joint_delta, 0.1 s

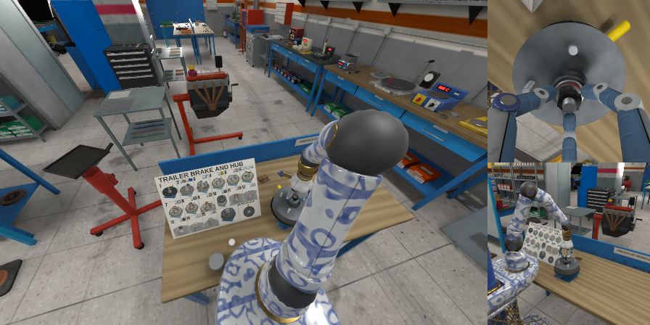R joints 46 16 13 127 -6 38 42, 348 -201 978, 0 0 -100, 32 -95 0, 37, tips 0 -26 147, 23 13 147, -23 14 146. Torso joints 590. Base. Head -15 46. Camera 18 130 1616, 67 -18 -72, -26 -97 0

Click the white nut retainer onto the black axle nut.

R500497500499501504499499t500500500i500500500m500500500
